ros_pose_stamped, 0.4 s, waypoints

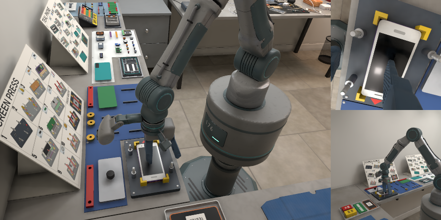R 509 97 34, 0 0 -100, 96 -29 0, 73. Base. Camera 754 540 657, -41 -65 -64, -87 49 6
pose: {position: {x: 0.5093, y: 0.0969, z: 0.0339}, orientation: {x: 0.804, y: 0.595, z: 0.001, w: 0.001}}
gripper: {position: 0.0733}
base: {forward: 0.0000, left: 0.0000, turn_left: 0.000}

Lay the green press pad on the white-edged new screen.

pose: {position: {x: 0.5131, y: 0.0540, z: 0.0769}, orientation: {x: 0.801, y: 0.599, z: 0.006, w: 0.009}}
gripper: {position: 0.0755}
base: {forward: 0.0000, left: 0.0002, turn_left: 0.000}
